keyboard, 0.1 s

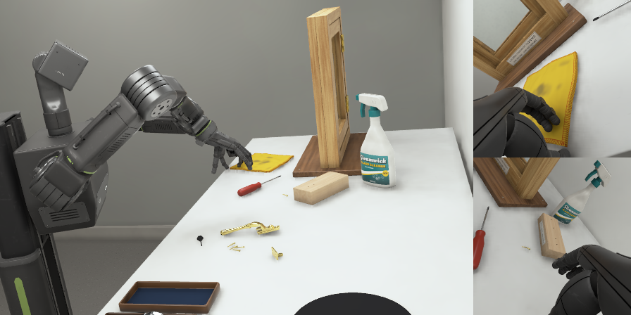R -79 475 1496, 0 100 0, 100 0 8, 81, tips 13 -10 103, 18 89 104, 3 90 105, -11 90 102, -24 88 86. L -93 591 1888, 7 99 8, -100 7 -5, 30, tips 12 -18 104, 20 -61 105, 5 -61 105, -8 -34 55, -18 -33 49. Camera 1464, -4 29 96, 99 13 0

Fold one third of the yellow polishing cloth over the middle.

L> d1 x12 thumb 0 -2 0 index 0 1 0 middle 0 1 0 little 1 0 -1
